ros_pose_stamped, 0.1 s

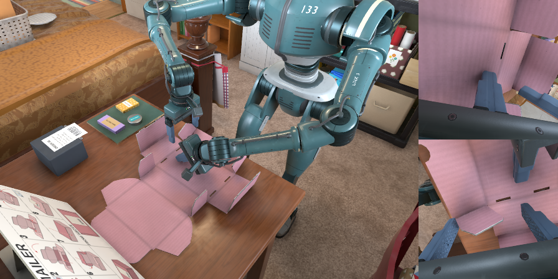R 467 -118 63, 0 -2 -100, 100 1 0, 96. L 529 -73 16, 2 -76 -65, 0 -65 76, 0. Base. Camera 969 448 724, -54 -49 -68, -67 74 0
right_pose: {position: {x: 0.4667, y: -0.1177, z: 0.0627}, orientation: {x: 0.705, y: 0.710, z: -0.007, w: 0.005}}
right_gripper: {position: 0.0963}
left_pose: {position: {x: 0.5289, y: -0.0727, z: 0.0160}, orientation: {x: 0.909, y: 0.005, z: 0.009, w: 0.416}}
left_gripper: {position: 0.0000}
base: {forward: 0.0000, left: 0.0000, turn_left: 0.000}

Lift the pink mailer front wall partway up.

right_pose: {position: {x: 0.4908, y: -0.1180, z: 0.0687}, orientation: {x: 0.704, y: 0.709, z: 0.015, w: 0.022}}
right_gripper: {position: 0.0943}
left_pose: {position: {x: 0.5235, y: -0.0728, z: 0.0036}, orientation: {x: 0.913, y: 0.002, z: -0.003, w: 0.407}}
base: {forward: 0.0000, left: -0.0001, turn_left: 0.000}
